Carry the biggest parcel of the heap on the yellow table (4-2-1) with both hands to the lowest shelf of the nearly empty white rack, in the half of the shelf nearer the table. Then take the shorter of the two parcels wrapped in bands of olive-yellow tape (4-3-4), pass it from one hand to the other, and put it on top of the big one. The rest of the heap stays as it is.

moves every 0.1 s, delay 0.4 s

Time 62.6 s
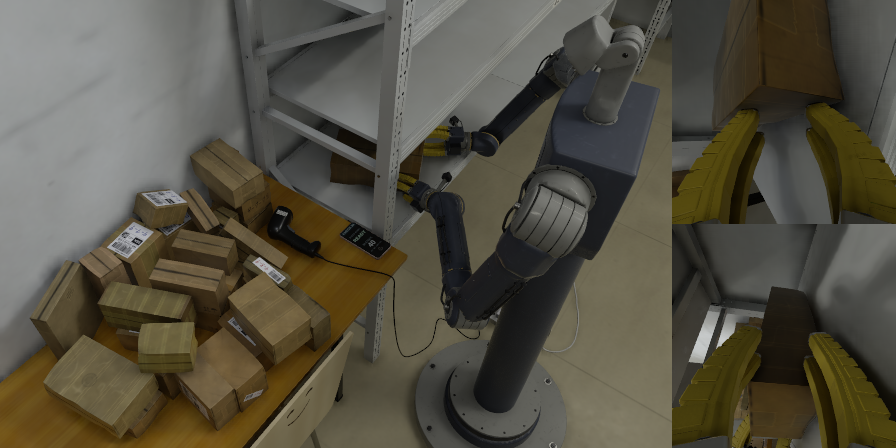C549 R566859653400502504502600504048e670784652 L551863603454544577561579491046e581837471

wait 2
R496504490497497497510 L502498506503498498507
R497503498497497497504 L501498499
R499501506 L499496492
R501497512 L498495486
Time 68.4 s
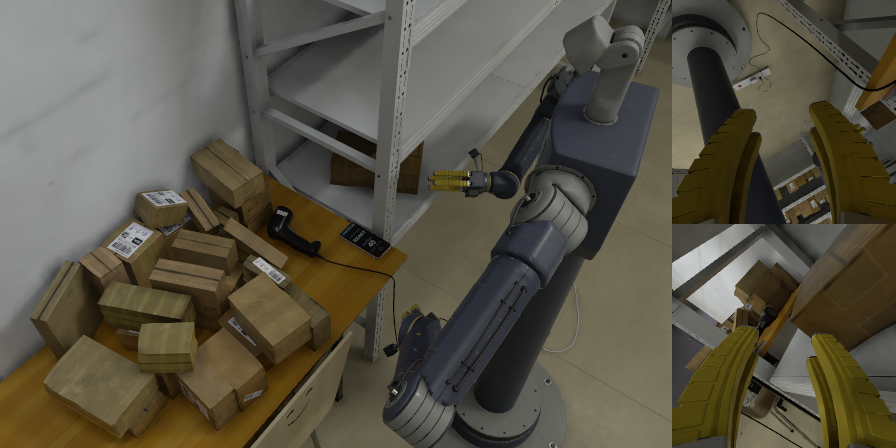C549 R573854599400492496491582557054e674796643 L552857467512580559439459568055e537755363

R494499482506498501500e490505498 L465477448488502515540
R493499483506498501500 L465476450488501515540
R492499484506498501500 L462474452489501516540
R493498484506498501500 L460473455489500517540
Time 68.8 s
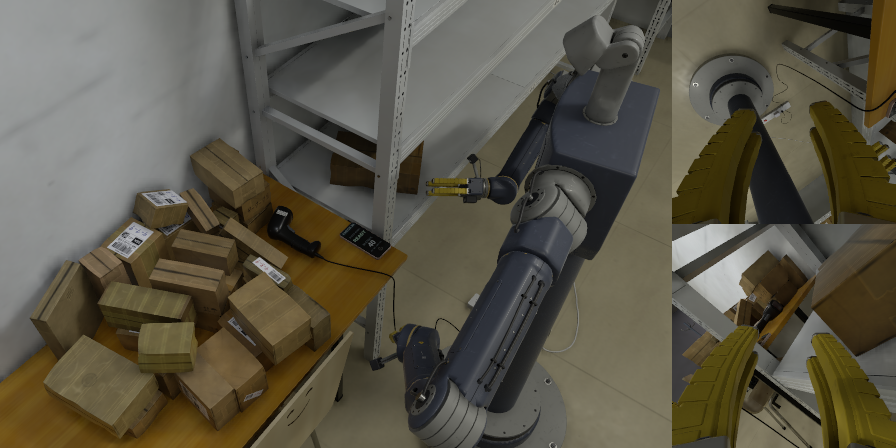C549 R570853592401491492488576563054e671799642 L539850444495590544452459578055e548737353

R493498484507497501500 L456472459488499517534e524478491
R493498484507497501500 L452472463488499517500e520485493
R492498484506497501500 L447473468488500517500e513492496
R492497483506497501500 L444475473489499517500
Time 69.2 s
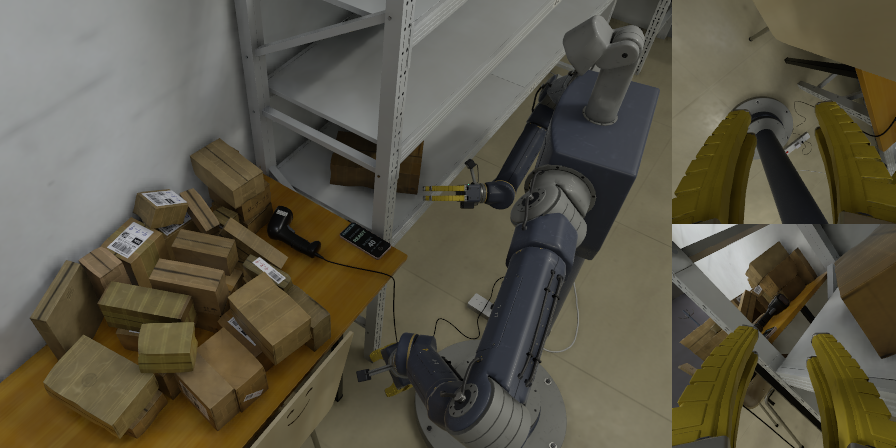C549 R568853584401490489485570569054e667802640 L524839424476592530463463585078e559723347

R492497484506497502500 L441477478489499517500
R493498484506497502500 L440479482489499517500
R493498484506497501500 L437480487488500516500
R493497484506497501500 L437481493488500515500
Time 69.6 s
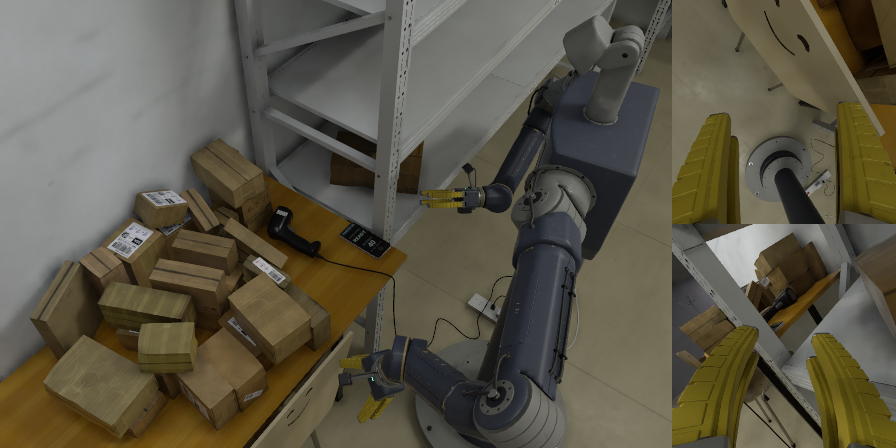C549 R565852578402490484481563575054e664803639 L504828409455588514470470591106e565719346

R493497484506497501500 L436481501488500515500
R493497483506497501500 L437482509489501514500
R493496483506497501500 L440483521489503512500
R493496484506497502500e487502499 L443485530489504510500
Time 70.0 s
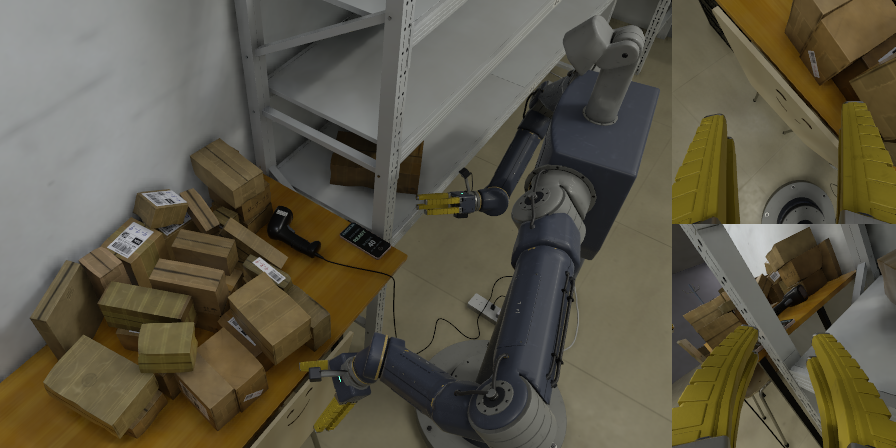C549 R562851571403489480477556579054e660805638 L479819402436577501476479595106e559723347

R494496485506497502500 L449488540490505508500
R494497485506497501500 L453490546490506506500
R495497485505497501500 L459493547491507505500e461524531
R495496486504497501500 L465497543492506504500
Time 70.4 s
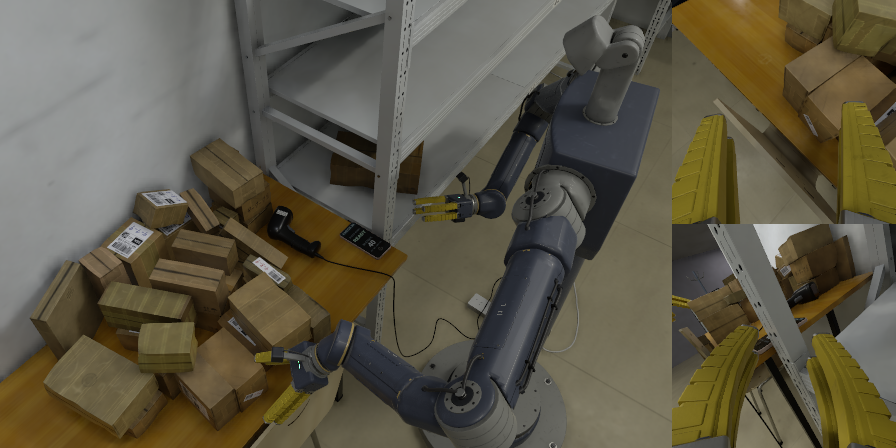C549 R559849564404489475473549583054e656807637 L454812406424564492481491598106e546734354

R495496488504497501500 L471500535493505503500
R496497489503497501500 L476503529495504501500
R497498492503498501500 L481502521496503501500
R498498494502498500500 L487502514
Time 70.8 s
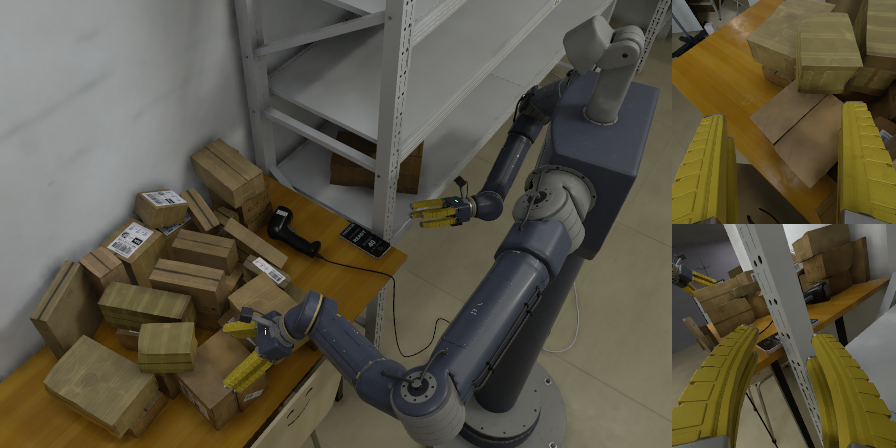C549 R557848558405489470468542585054e652808636 L436808423418557490490503599106e530744365

R499499497 L493501507499501501500
hold
hold
hold
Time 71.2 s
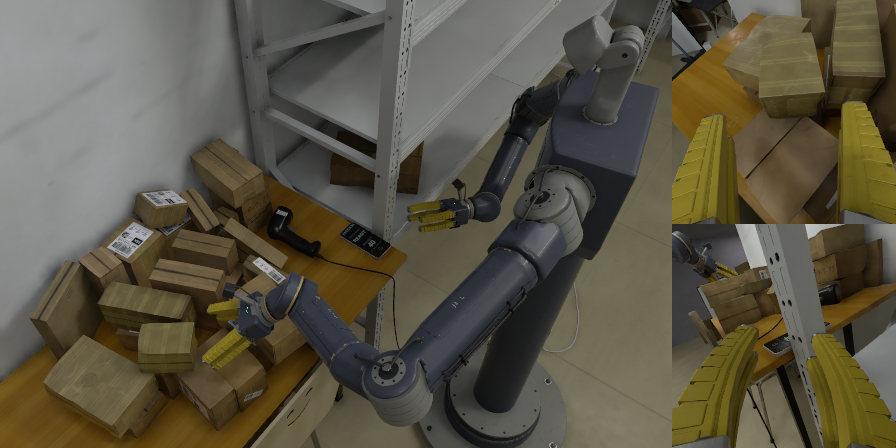C549 R555847554406489467465537586054e650808636 L426809433417555490495510599106e523748373

R499499498501500500500 L496504500
R498498495 L490507500500500499500
R497497492502499501500 L483512499
R497496491502498501500 L480514499
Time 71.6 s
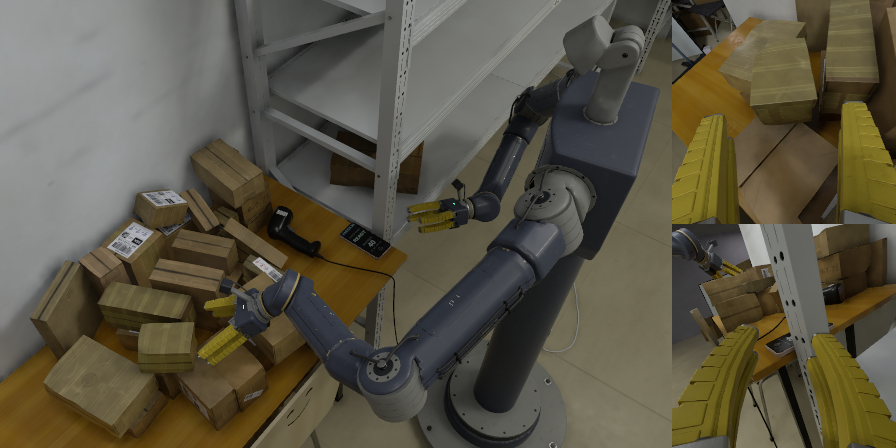C549 R555847553407489466464537586054e650808636 L425809434417554490495511599106e522749374

R497496491502498501500 L480515499
R496496492502499501500 L481514499501500500488
R496496492502499501500 L484511499
R497496493502499501500 L488507498
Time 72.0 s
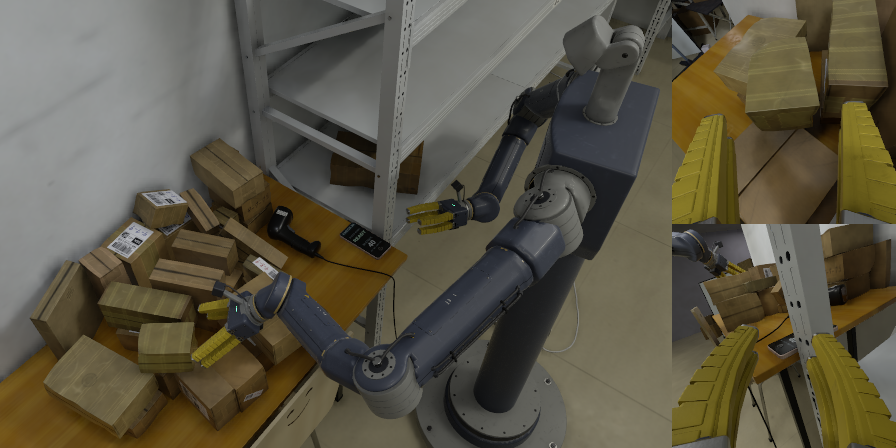C549 R554846551407489464463535586054e648808635 L419813434417555490495511599106e520751377

R499498495
L498500499
hold
hold
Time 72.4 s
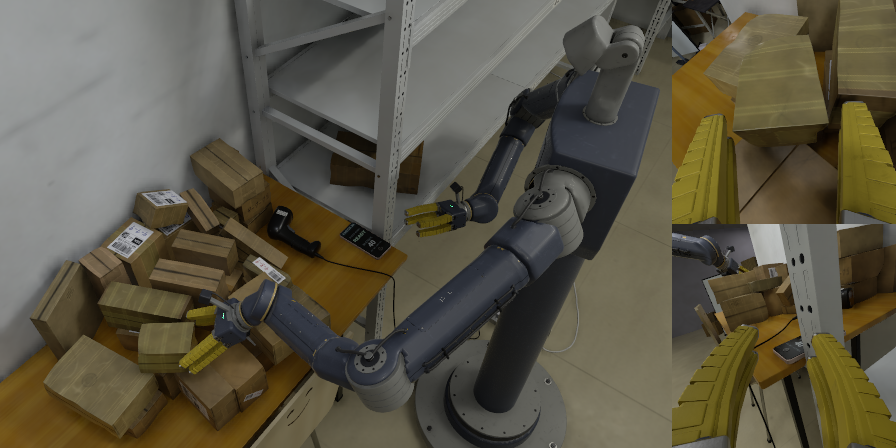C549 R553844547408489463461532587054e647809634 L412818434417555491495510599106e517754381

hold
L500500500500500500475
hold
hold
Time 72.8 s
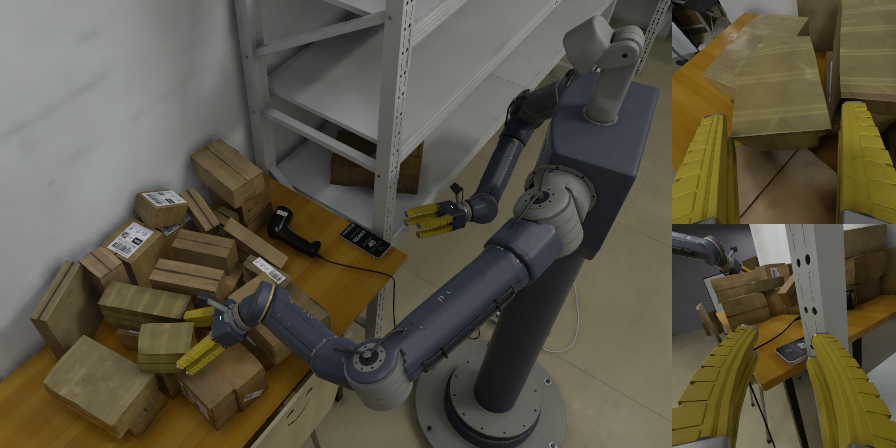C549 R553844547408489463461531587054e646809634 L412818433417555491495510599097e517754381

hold
L500499500
R498498497501499500500 L499494500
R497497494502499500500 L499487499
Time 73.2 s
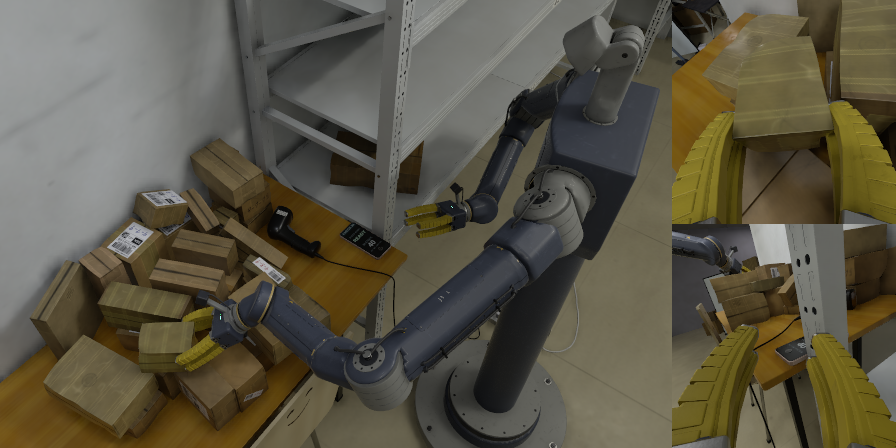C549 R553844547408489463461531587054e646809634 L412818433417555491495510599084e517754381

R496496491502499501500 L500479500
R497496491502499501500 L501473501500501501500
R496496491502499501500e491500499 L499471504501502503500
R496496492502499500500 L496472505503503505500
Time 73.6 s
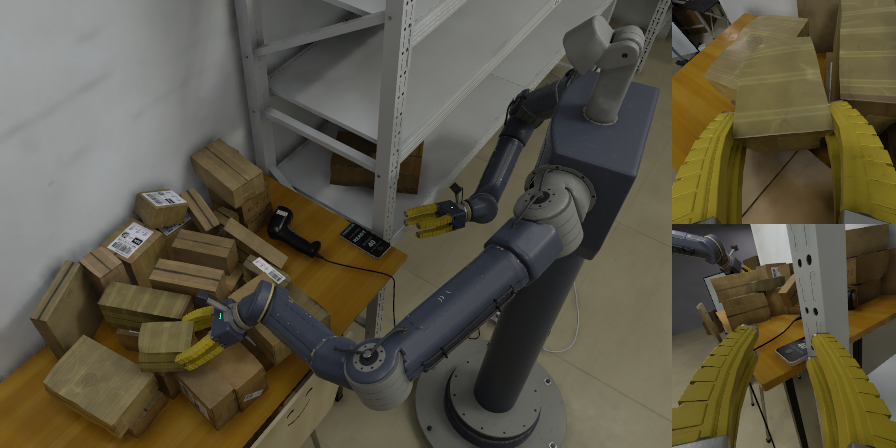C549 R552843546408490462460530587054e646809634 L412816433417555491495510599084e517753381

R496496493502499500500 L496478505503504505500
R498497495 L497483504502503504500
R499499497 L498491502501502502500
hold
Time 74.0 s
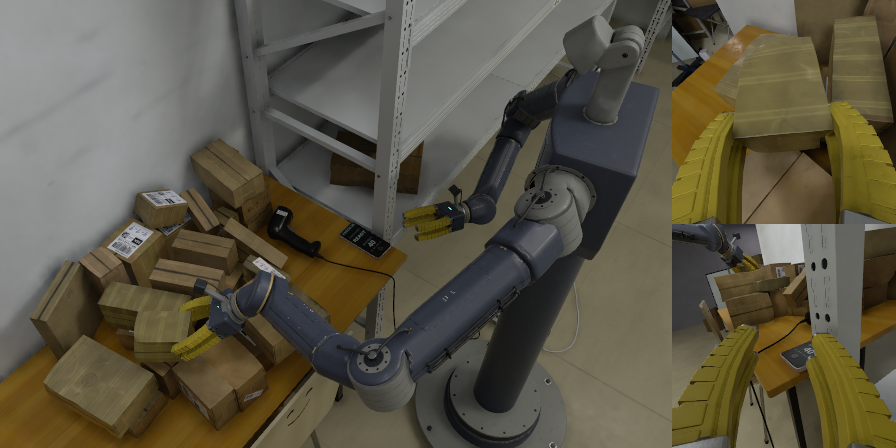C549 R550842542409490460459527587054e643810633 L411805434415553493497508600084e518749378

hold
L500500500500500501500
hold
hold
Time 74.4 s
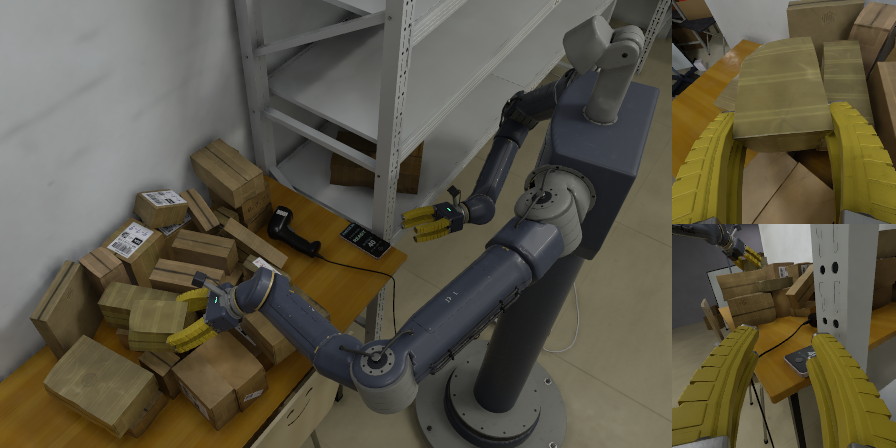C549 R550841541409490460458526587054e642810633 L410801435414550497500506600084e519748377

R499499499501499501500 L500496504501502501500
R498499498 L500492509502504503500
R498498495 L499487515503507504500
R497497493501500500500 L499484520504509506500
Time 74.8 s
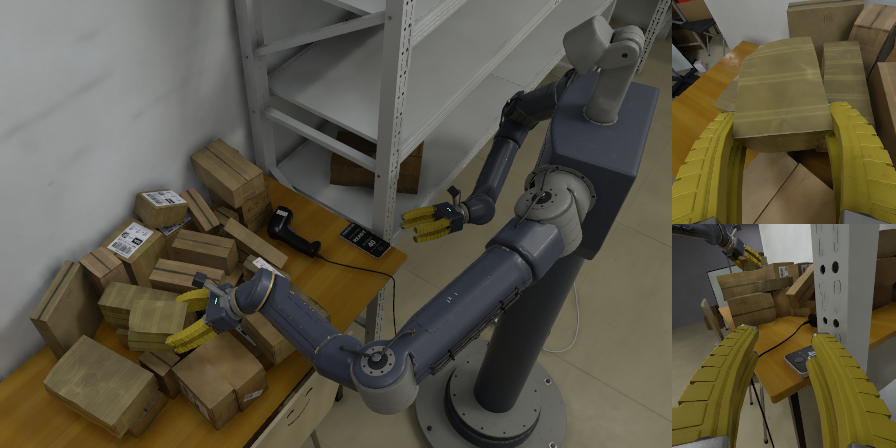C549 R550841541409490460458526587054e642810633 L410801435413550497500506600084e519748377

R496496492502499501500 L499479525505512507500
R495495491503499501500 L500478529505515508500
R495495490503499501500 L501478533505517508500
R495494490503499501500 L504482535505519507500
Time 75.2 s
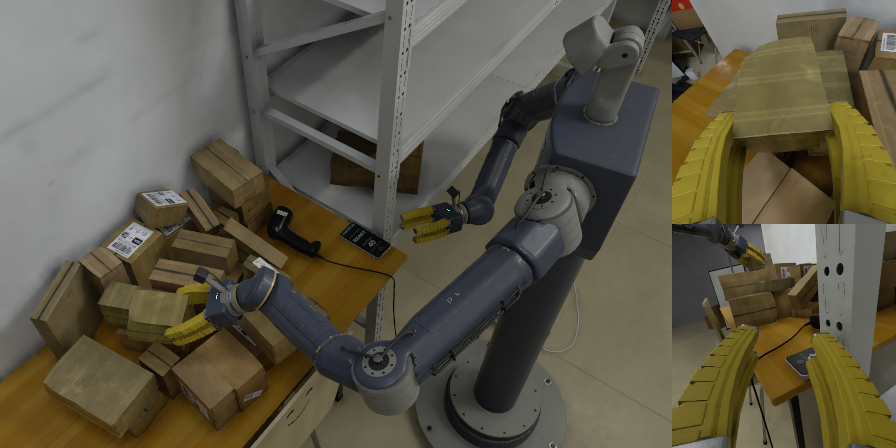C549 R549840539410490459457525587054e641810632 L410796441411545507509502600084e520748376

R495494491503498501500 L507488537503520506500
R495494490 L509493537502520505500
R495495490502499500500 L511497537501520505500
R496495491502499501500 L512499535500520504500
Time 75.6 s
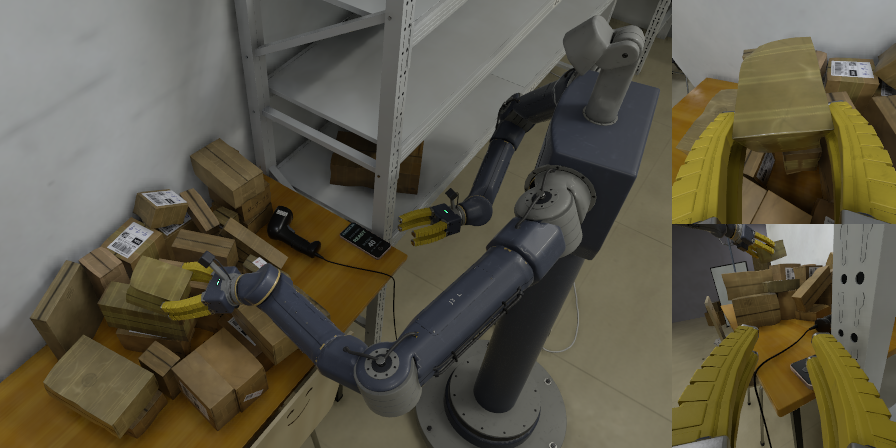C549 R547838535410490457456520587054e638811631 L410788454411535530531498595084e520747375

R496495492503499501500 L514500532500520504500
R496496492 L516501529500520503500
R496496492502499500500 L518502526500520503500
R496496492502499501500 L520501524500520503500
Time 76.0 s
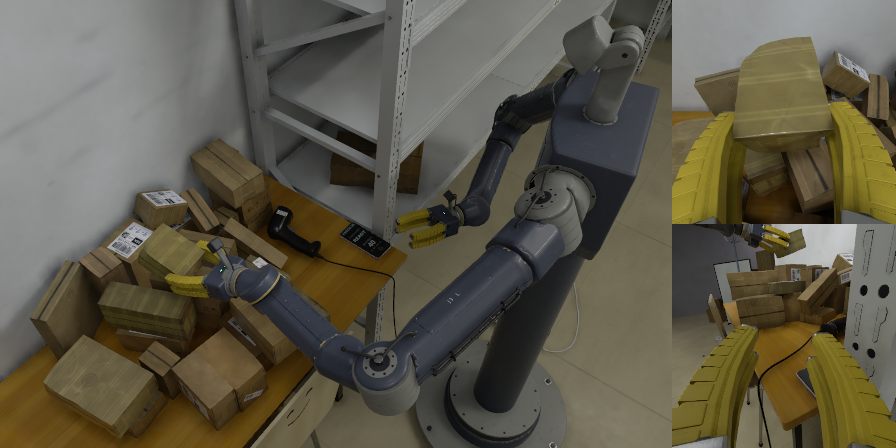C549 R545836531411491455454517587054e635812630 L414786469421529554556500583084e519748377

R496495492503499501500 L521502522499520503500
R496495492e490499498 L523503520499520502500
R496495493502499500500 L525506518498520501500
R496495493502499501500 L527508515497520501500
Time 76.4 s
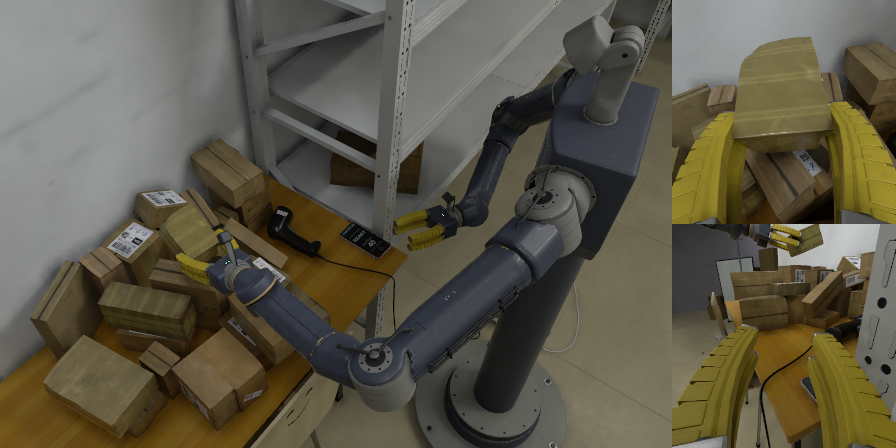C549 R543834528412491454453514587054e632812628 L421786480438526574577503564084e518748378

R496495492502499501500 L528510513496520500500
R496496493502499500500 L528513511495520499500
R496496493502500500500 L528514511494519499500
R496495494502500500540 L529514510494519499500
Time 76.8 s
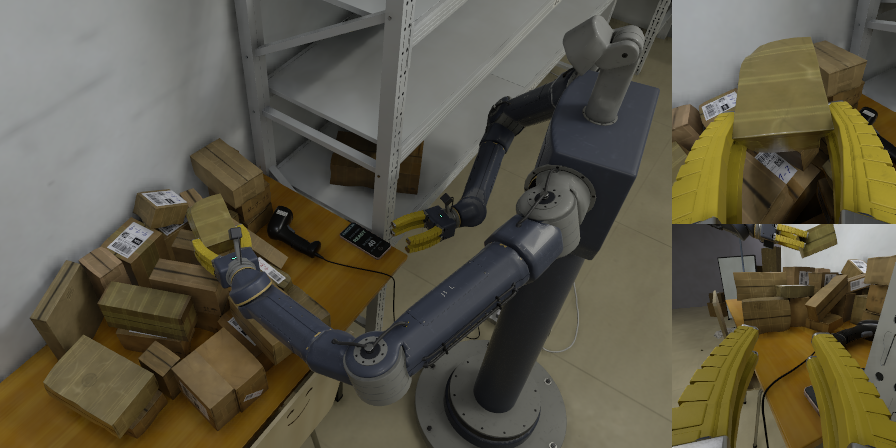C549 R542832525412492452452511587054e629812628 L431789488460527588592507540084e516746380

R496495495502500501540 L530514509493519499500
R496495496502499501540 L529514508493519499500
R496496496502500500540 L529513507493519499500
R496495497502500500540 L529513506493519499500
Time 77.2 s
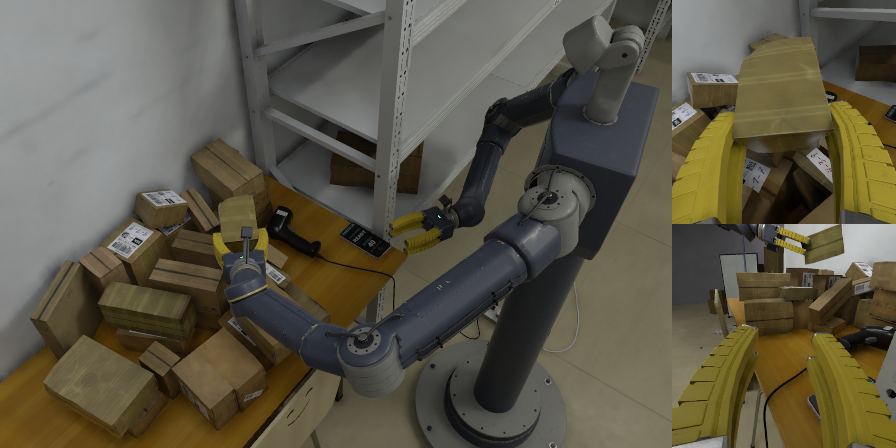C549 R540830522413493452451508587054e626812626 L443794492485535593599508513084e513744384

R495495498502500500540 L529512506493519499500
R495496499502500500528 L529513506494519500500
R495496498502501500500 L529513506494519500500
R496495499502501500500 L529512506494520501500
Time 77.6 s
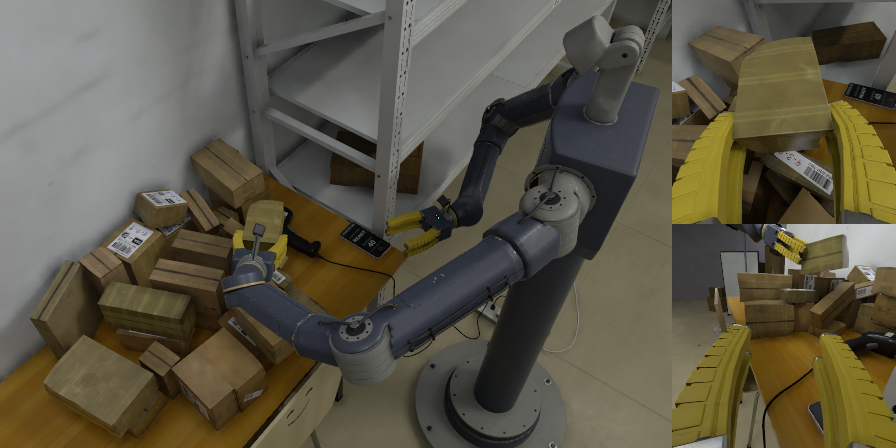C549 R538829520413494451451505587082e624812626 L455800495510544589599506486084e509742389

R495495499502501500500 L529512506494520501500
R495496500502501500500 L529513505495520501500e489496521
R495496499502501500500 L528513504496519501500e489496522
R495495500502501500500 L528513504496520502500
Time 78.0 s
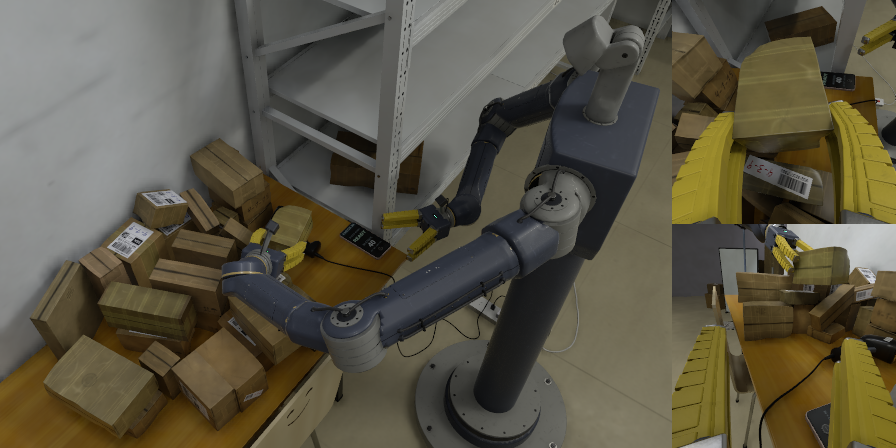C549 R536827520412495452452503588110e622811625 L467805497533552579591504459084e505741395

R494495500 L528513504496520502500
R494496500501501500500 L527514505496520501500
R494497500502502499500 L526514505497519501500
R493497499 L525514506498518501500
